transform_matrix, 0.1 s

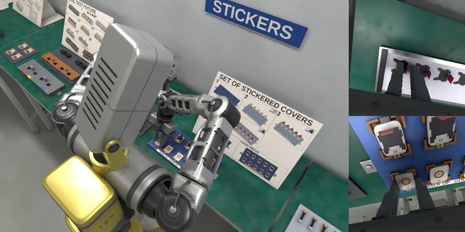R 304 96 27, -34 1 -94, -1 -100 0, 29. L 575 300 25, 0 0 -100, 6 -100 0, 14. Base. Camera -105 -349 899, 49 42 -76, 65 -76 0
right matrix: 0.941 -0.014 -0.339 0.304 -0.013 -1.000 0.007 0.096 -0.339 -0.002 -0.941 0.027; gripper: 0.029
left matrix: 0.998 0.059 0.004 0.575 0.059 -0.998 -0.002 0.300 0.003 0.002 -1.000 0.025; gripper: 0.014
base: 0.000 0.000 0.000

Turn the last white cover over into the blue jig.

right matrix: 0.940 -0.016 -0.340 0.304 -0.014 -1.000 0.007 0.096 -0.340 -0.002 -0.940 0.026; gripper: 0.044
left matrix: 0.998 0.059 0.004 0.575 0.059 -0.998 -0.002 0.300 0.004 0.003 -1.000 0.026; gripper: 0.000
